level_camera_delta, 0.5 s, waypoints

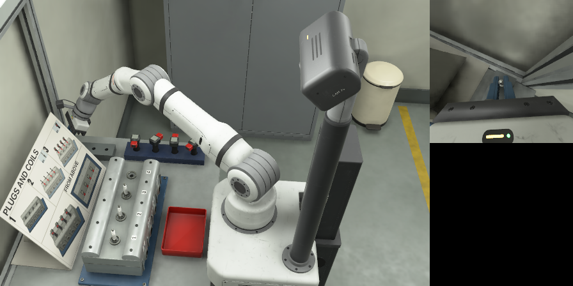R -518 1273 1251, -52 82 -25, -44 -1 90, 9. Base. Camera 1341, 2 71 70, 100 -2 0

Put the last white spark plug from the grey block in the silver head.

R501467500500500500491 B500500500
